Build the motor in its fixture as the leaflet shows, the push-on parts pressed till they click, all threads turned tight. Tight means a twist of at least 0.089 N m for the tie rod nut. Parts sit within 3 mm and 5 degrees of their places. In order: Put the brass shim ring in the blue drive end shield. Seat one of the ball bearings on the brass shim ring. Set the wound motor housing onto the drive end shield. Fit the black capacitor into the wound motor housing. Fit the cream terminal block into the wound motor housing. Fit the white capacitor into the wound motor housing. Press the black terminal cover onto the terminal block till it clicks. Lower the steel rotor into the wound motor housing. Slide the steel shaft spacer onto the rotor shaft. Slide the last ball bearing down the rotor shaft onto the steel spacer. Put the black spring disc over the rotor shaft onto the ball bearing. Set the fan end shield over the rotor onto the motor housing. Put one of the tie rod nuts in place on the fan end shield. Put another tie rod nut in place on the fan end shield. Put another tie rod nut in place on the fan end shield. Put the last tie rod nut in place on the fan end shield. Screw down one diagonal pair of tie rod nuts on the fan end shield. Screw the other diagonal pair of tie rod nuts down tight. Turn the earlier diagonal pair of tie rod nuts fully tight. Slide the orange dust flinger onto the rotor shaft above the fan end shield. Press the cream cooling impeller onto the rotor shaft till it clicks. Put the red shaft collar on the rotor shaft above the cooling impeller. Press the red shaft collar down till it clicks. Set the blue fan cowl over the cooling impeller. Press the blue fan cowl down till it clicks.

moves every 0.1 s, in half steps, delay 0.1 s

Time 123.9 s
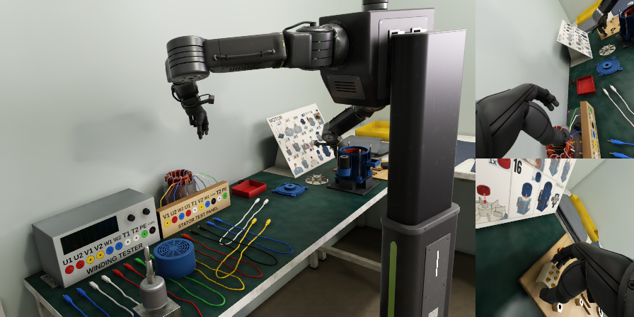C517 R609650683516598490554500584042t512512605i520566605m505567605r491534555l482533550e621562614 L463577577500600500487500401044t513489605i520432605m505432605r492466555l482467550e471510485

Rt500501500i500495500m500495500
Rt500502500i500499500m500499500
Rt501509499i499497500m500497499r500500499l501500499
Rt501516497i499495499m500496498r500500497l501500498
R501486498t501517497i499494499m500494498
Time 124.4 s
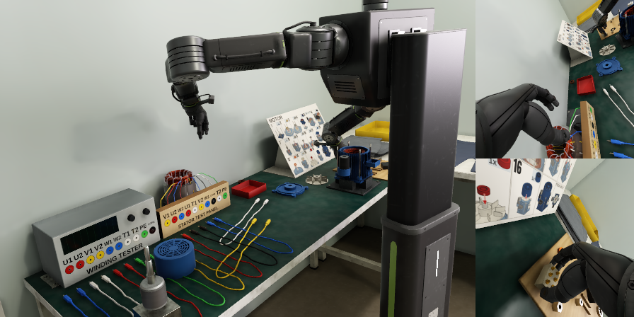C517 R609650683516598490554500584037t513513605i520563606m505563605r491534555l482533549e621562614 L463577577500600500487500401044t513489605i520432605m505432605r492466555l482467550e471510485

R501466498t501517497i499491498m500492498l501500498
R504444495499492502500t501515497m500491498r500500498l500500498e589490519
R506430492498480504500r500500498
R511426487495468506500t501516497r500500498l500500498
R511432483494458508500
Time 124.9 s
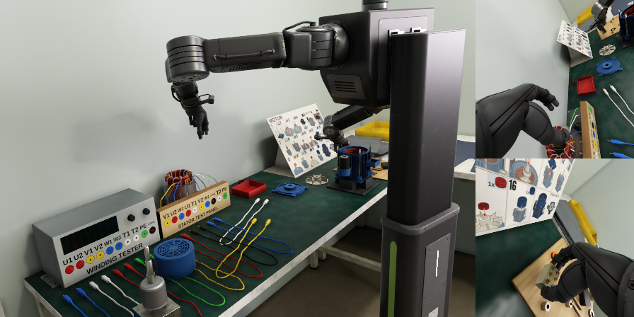C517 R609643683516598490550500586035t512515604i520562605m505562605r491534552l482533546e634561617 L463577577500600500487500401044t513489605i520432605m505432605r492466555l482467550e471510485

R512438479494452508500r500500498l500501498
R511444477496450509500
R510448474496448509500
R510450474496448509500r500501498l500501499
R511452472496448509500
